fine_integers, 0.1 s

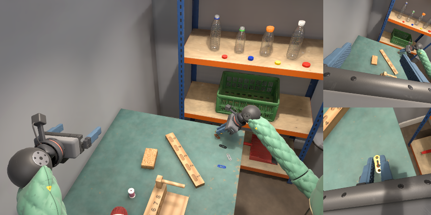R 453 -601 52, 66 -10 -74, -16 -99 -1, 14. L 868 -55 564, -2 -92 -38, -100 0 5, 110. Camera 495 424 1120, 18 -72 -66, -98 -20 -6
45339,-60128,5249,28772,-2447,11054,1411,86841,-5471,56423,15080,-14588,9552,11000

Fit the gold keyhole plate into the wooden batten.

48679,-58876,6202,28326,-3910,10716,1023,86932,-5426,56373,15071,-14582,9548,11000
